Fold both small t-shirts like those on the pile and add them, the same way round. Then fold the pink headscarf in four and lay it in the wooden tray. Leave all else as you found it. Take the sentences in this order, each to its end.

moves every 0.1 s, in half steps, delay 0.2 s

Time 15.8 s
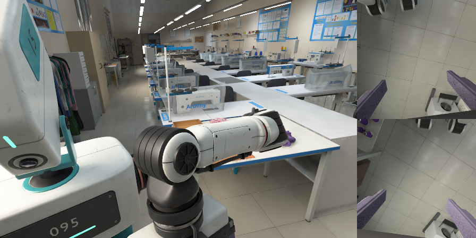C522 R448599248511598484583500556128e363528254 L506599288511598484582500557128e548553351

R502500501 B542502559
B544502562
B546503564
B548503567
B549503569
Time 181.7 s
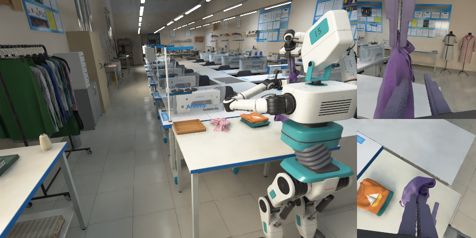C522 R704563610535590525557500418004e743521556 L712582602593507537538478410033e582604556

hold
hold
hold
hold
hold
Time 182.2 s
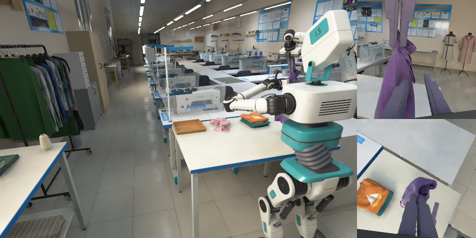C522 R704563610535590525557500418004e743521556 L712582602593507537538478410033e582604556

hold
hold
hold
hold
hold
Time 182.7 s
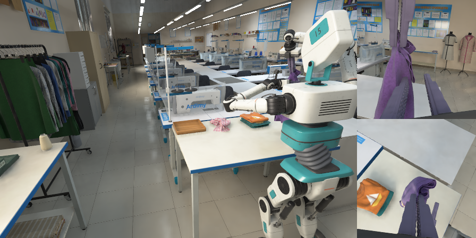C522 R704563610535590525557500418004e743521556 L712582602593507537538478410033e582604556

hold
L479498491
L459494482500500500496
R498498499 L453490481e455482470
L459488485502500501494e460476474
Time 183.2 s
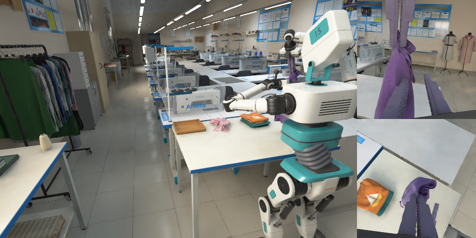C522 R704563610535590525557500418004e743521556 L710582602593507537538478410033e580604555

L467486492505498503500
L471482497509496504500
L471474505514492507500
L472468513518490509497
L474460521521490509500
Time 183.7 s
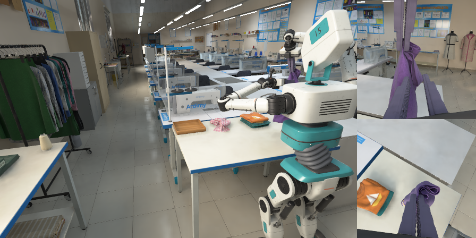C522 R704563610535590525557500418004e743520556 L700579599592507539539481410027e571599548

L479458525521490509500
L487474516513494506500
L497492505
hold
hold
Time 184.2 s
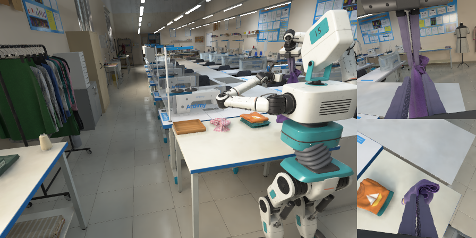C522 R704563610535590525557500418004e743520556 L693569603588507548548500412024e568593548

hold
hold
hold
hold
hold
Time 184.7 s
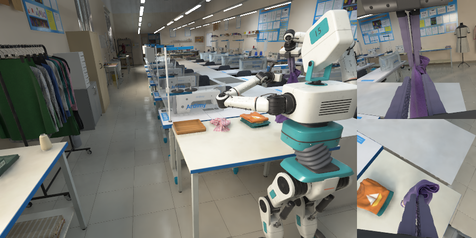C522 R704563610535590525557500418004e743520556 L693569603588507548548500412024e569593548

hold
hold
hold
hold
hold
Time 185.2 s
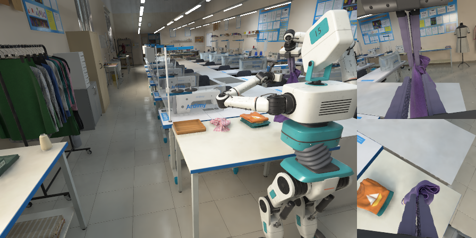C522 R704563610535590525557500418004e743520556 L693569603588507548548500412024e569593548

hold
hold
hold
hold
hold
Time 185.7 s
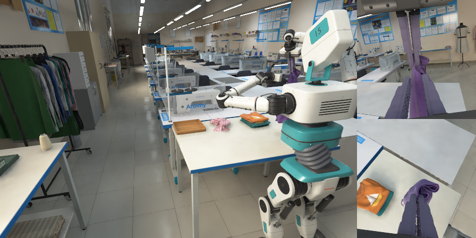C522 R704563610535590525557500418004e743520556 L693569603588507548548500412024e569593548

hold
hold
hold
hold
hold
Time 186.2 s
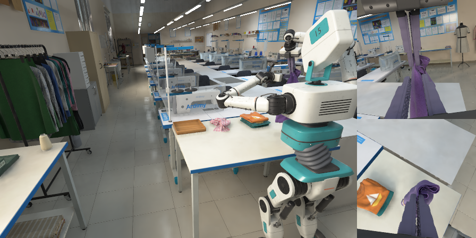C522 R704563610535590525557500418004e743520556 L693569603588507548548500412024e569593548

hold
L511500505
L523502513
L528502516
L526502515e525500521
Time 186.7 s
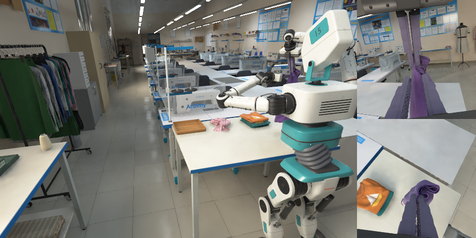C522 R704563609535590525557500418004e743520556 L694569603588507548548500412024e569593548

L526502515e521498519
L526502515e526500519
L527500513e526502519
L524502514e521504516
L513502509e515502510
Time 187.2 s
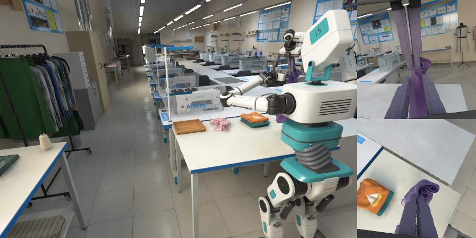C522 R704563610535590525557500418004e743520556 L701570608588507548548500412024e576594554

L503500502e503502502
Le500502500
hold
hold
hold
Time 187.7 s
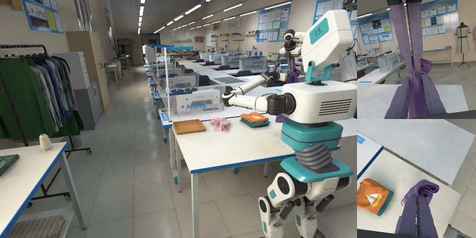C522 R704563610535590525557500418004e743521556 L705570610588507548548500412024e579594557

hold
hold
hold
hold
hold
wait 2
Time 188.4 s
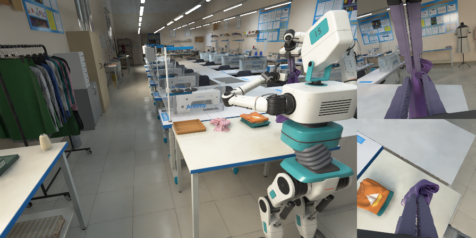C522 R704563610535590525557500418004e743521556 L705570610588507548548500412024e579594557

L500500500500500500490
L500500500500500500490
L500500500500500500490
hold
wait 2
L500500500500500500493
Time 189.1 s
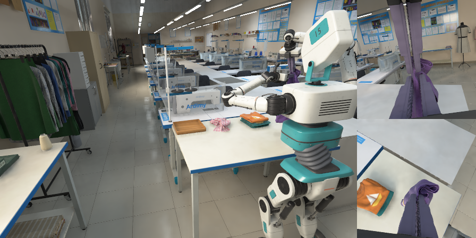C522 R704563610535590525557500418004e743521556 L705570610588507548548500412014e579594557

L500500500500500500493
L500500500500500500493
hold
hold
hold
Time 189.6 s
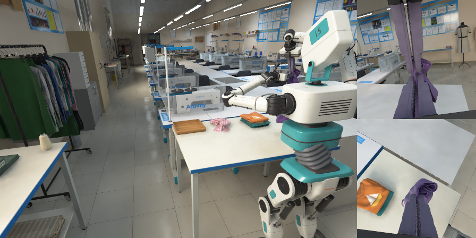C522 R704563609535590525557500418004e743521556 L705570610587507548548500412007e579594557

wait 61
R500500500500500500510
R500500500500500500505
hold
hold
hold
hold
R500500500500500500508
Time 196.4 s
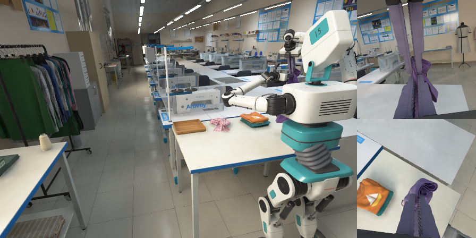C522 R704563609536590524557500418007e743521556 L705570610587507548548500412006e579594557

hold
hold
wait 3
R500500500500500500508
hold
hold
